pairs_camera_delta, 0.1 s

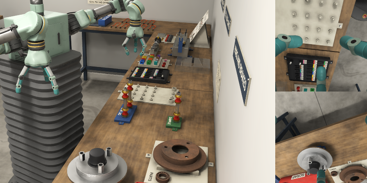R -370 -20 1235, -3 92 40, 88 -17 44, 142, tips 0 -82 147, 71 41 147, -71 41 147. L -16 -216 1789, -3 92 40, -90 15 -41, 67, tips 0 41 143, 36 -21 143, -36 -21 143. Base. Camera 776, 3 -91 -40

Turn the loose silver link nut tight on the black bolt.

done
